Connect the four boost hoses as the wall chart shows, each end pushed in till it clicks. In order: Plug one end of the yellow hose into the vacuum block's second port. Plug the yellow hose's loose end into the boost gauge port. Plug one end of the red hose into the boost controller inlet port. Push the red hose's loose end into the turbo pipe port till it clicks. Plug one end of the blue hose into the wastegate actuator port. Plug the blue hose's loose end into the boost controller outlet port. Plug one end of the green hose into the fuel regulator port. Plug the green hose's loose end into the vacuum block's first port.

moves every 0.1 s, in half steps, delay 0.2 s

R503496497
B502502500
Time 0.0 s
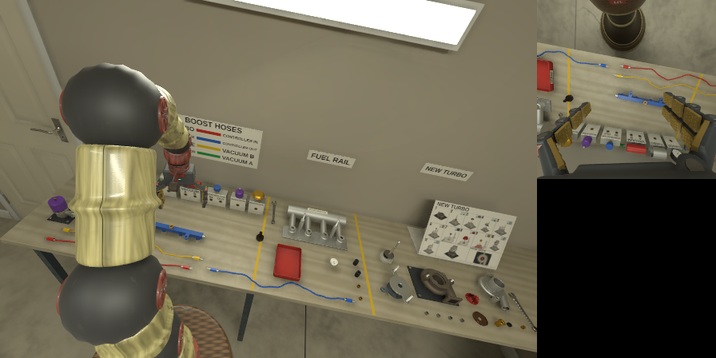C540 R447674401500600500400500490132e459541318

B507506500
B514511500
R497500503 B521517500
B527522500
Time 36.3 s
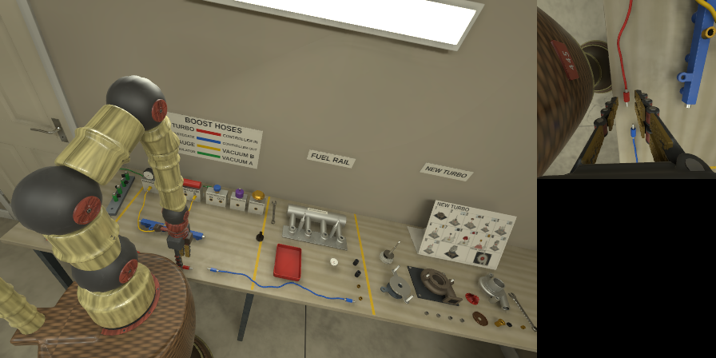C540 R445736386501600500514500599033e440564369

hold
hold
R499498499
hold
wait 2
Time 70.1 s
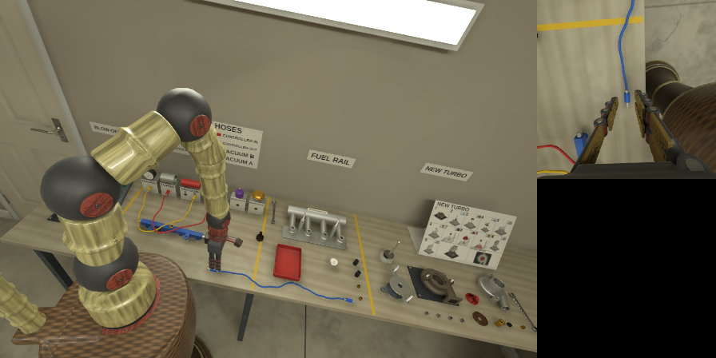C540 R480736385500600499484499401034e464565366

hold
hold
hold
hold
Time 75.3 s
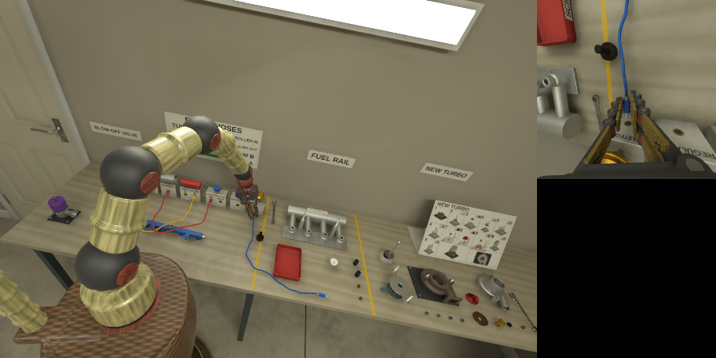C540 R515742460529596496405529510013e464596398

R500496497
hold
hold
hold
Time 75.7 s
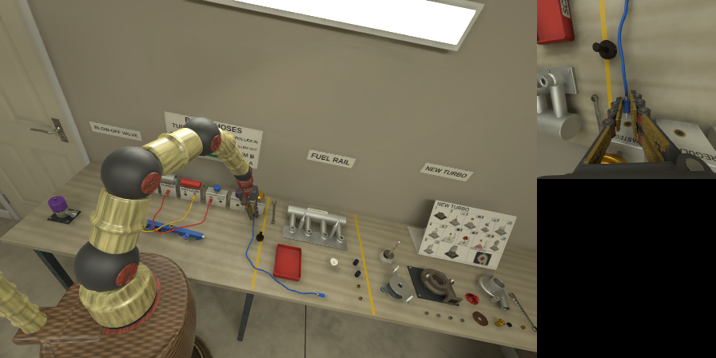C540 R516743460529596497405529510013e465598399

R497496500
hold
hold
hold
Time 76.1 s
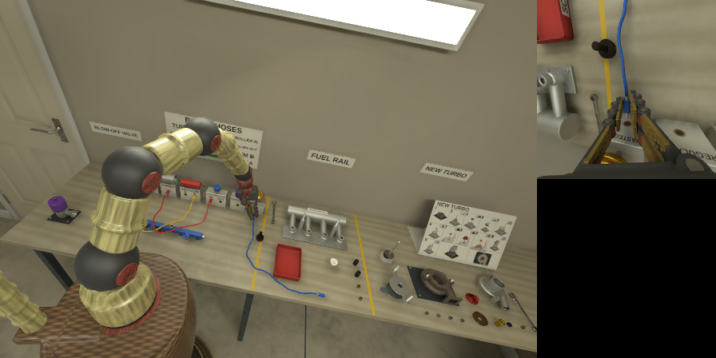C540 R515743461529596497405529510013e464598399

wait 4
Re497510497
R498494496
hold
hold
hold
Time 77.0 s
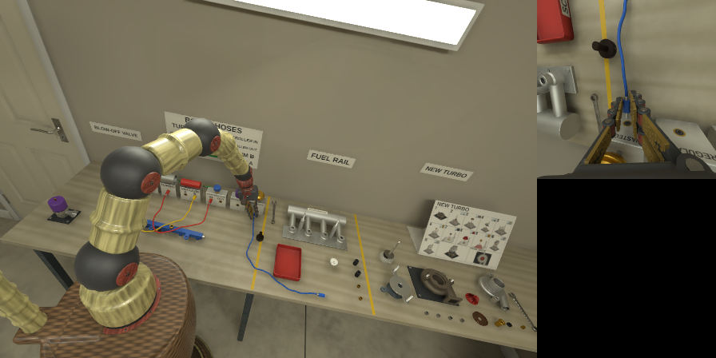C540 R516743461529596497405529510013e464598399

hold
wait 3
R497496506501498499500
R499496516
R499496516
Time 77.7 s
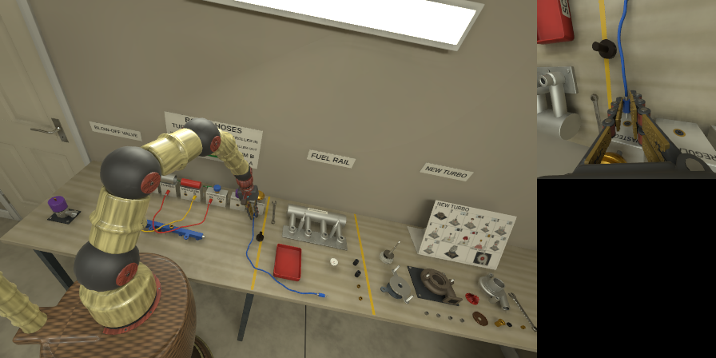C540 R516743461529596497405529510013e464598399

R500496511
R500496511
R500496508
hold
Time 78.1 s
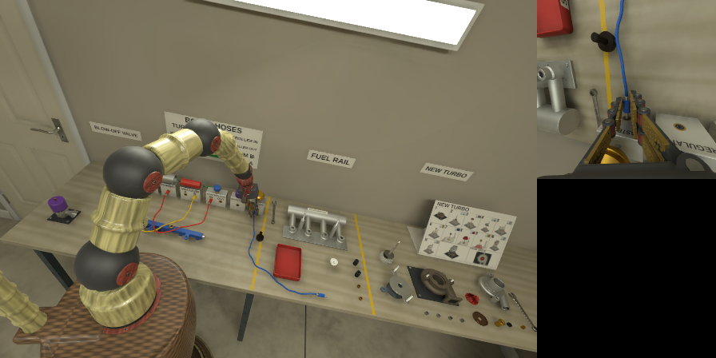C540 R516743464529596498405530509013e464600400

hold
R499496507
R500496511
R502492521504498498500
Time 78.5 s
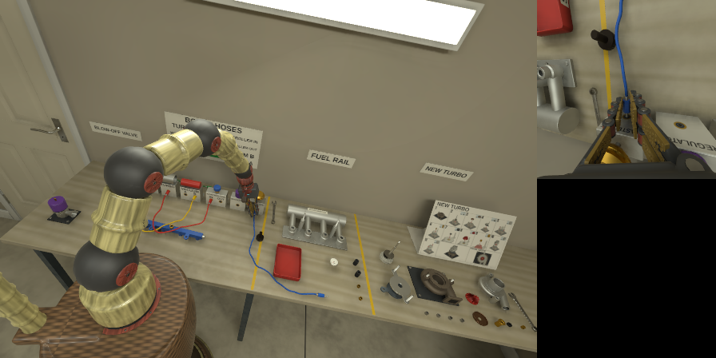C540 R516743465529596497405530509013e464600401

R504488531507496498500
R504482537510496498500
R506480544511496497500
R507478548514496497500
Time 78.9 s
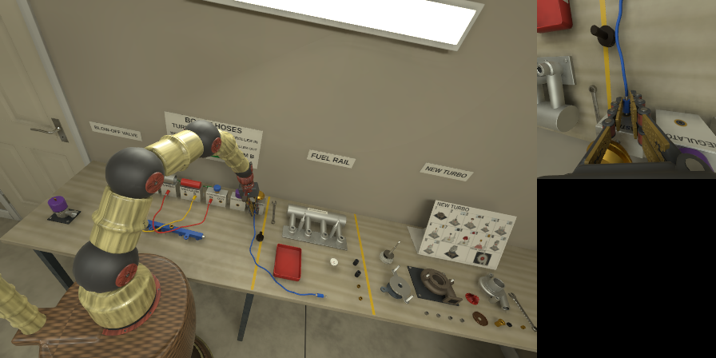C540 R516743467529596498405529509013e464601402

R507478548514496497500
R508476551
R508476553517496497500
R508476553517496497500
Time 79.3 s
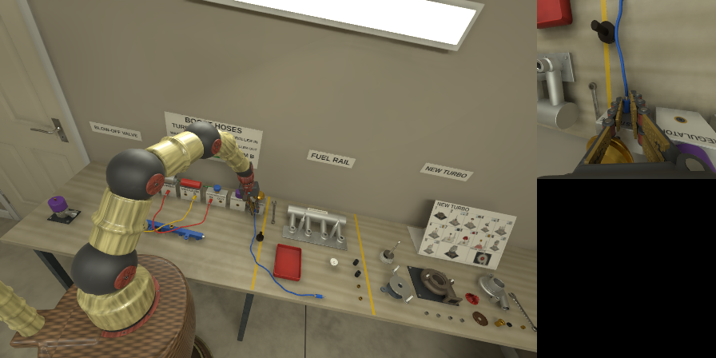C540 R516743468529596498405529508013e465603403

hold
hold
R506478544514498497500
R504482534511498497500
R502486524510498498500
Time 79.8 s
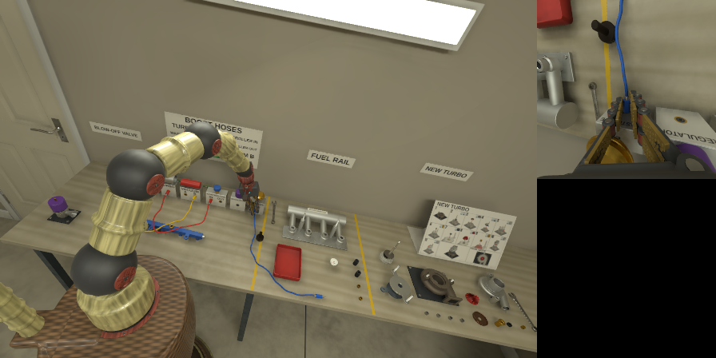C540 R516743468529596498405529507013e465603404

R501490514507498498500
R499492504503500500500
R497496497
R497496494503500500500
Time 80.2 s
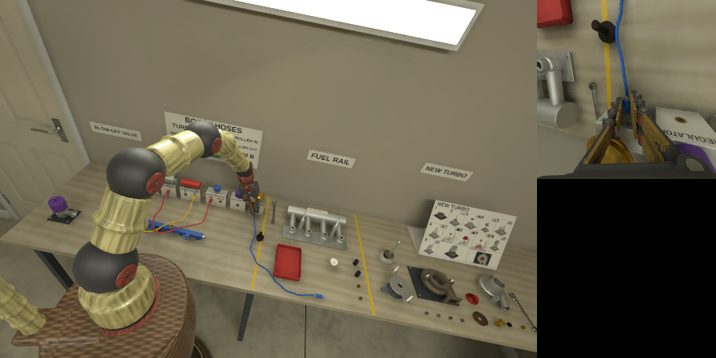C540 R516743468529596498405529507013e465602403

R497496494500500500500
hold
hold
R497496494500500500516
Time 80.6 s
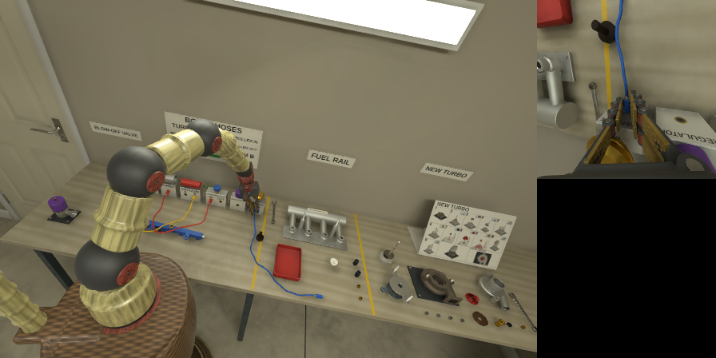C540 R516743468529596498405529507013e465601402

hold
hold
hold
hold
hold
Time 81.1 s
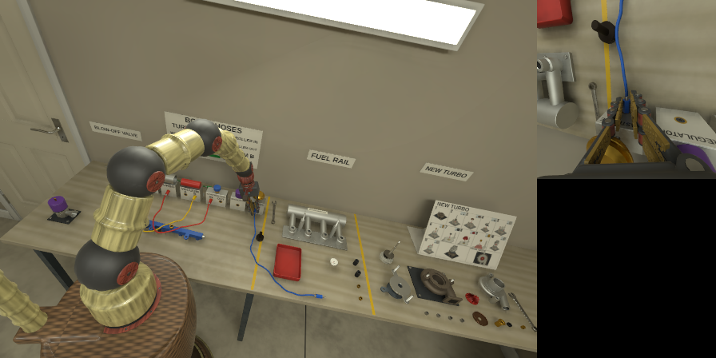C540 R516743467529596498405529507016e465601402

R497494497500500500504
R491474486
R485448472501506501500
R484416461502520504500
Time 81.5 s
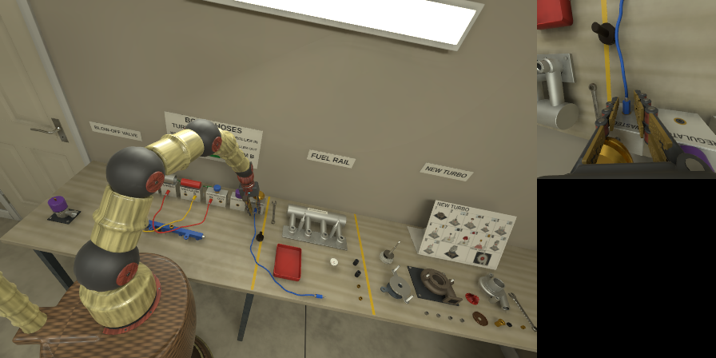C540 R516743467529596498405529507033e465600402

R494398448500534506500
R521412427500544508500
R550442408502548510500
R573472398502546510500
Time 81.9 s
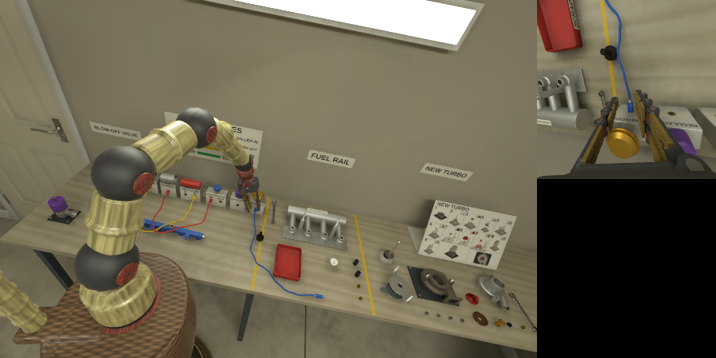C540 R514727459527596496406527520034e462587394

R582490396502542507500
R584498395502540507500
R582496394503540506500
R581494395504538504500
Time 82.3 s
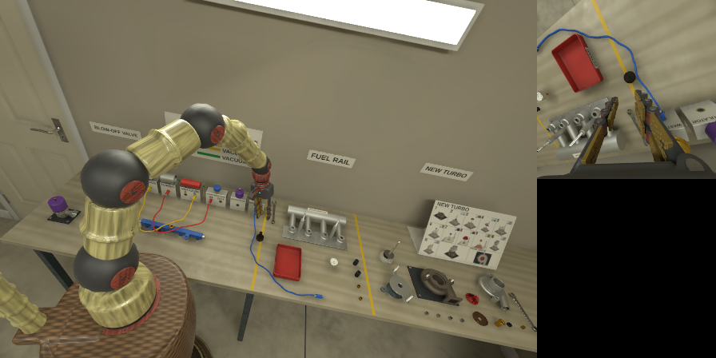C540 R528720439518598490416520551034e470580383

R581496395504538504500
R582496396504538504500
R582496396503538503500
R582496396503538503500
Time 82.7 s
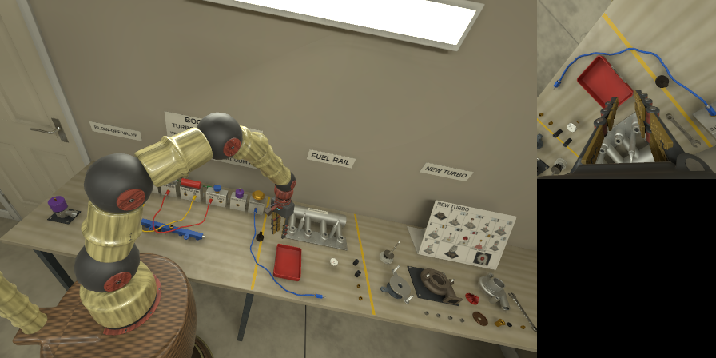C540 R546720416510599490434514574034e482580372

R582496396506538503500
R582496396506538503500
R582496396506538500500
R581500398506538500500
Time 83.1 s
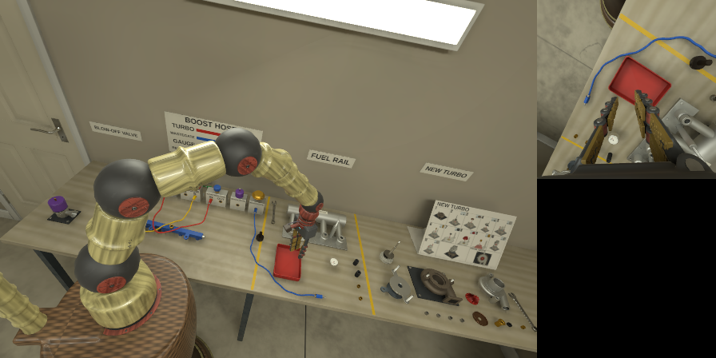C540 R565720394503600492458509590034e493582360

R577510402506540500500
R558540428506540500500
R532570456506536500500
R512570481504526498500
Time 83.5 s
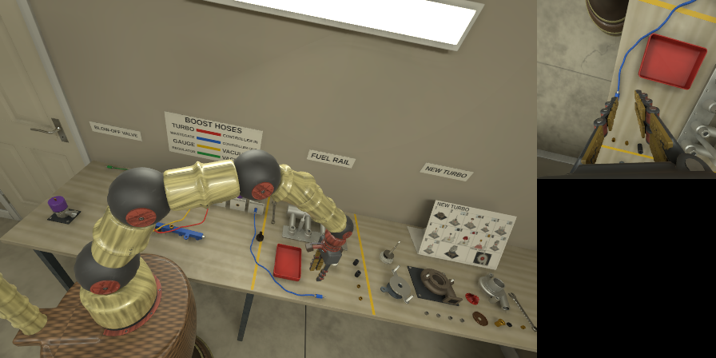C540 R583721372500600497487503599034e505587348

R501548496503516497500
R494522500500508497500
R494504500500502497500
hold
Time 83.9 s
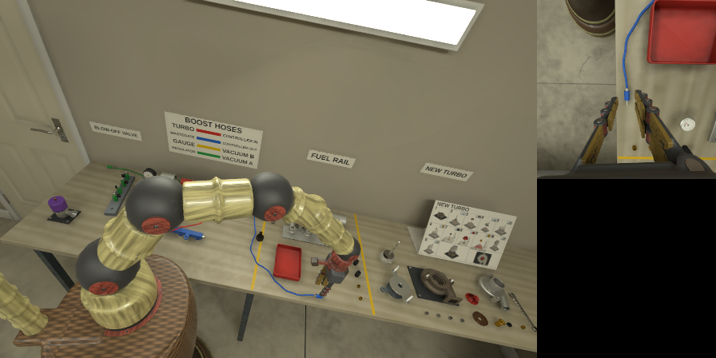C540 R589734366499600500506500600034e512596345

R499496499
hold
Re500520500
hold
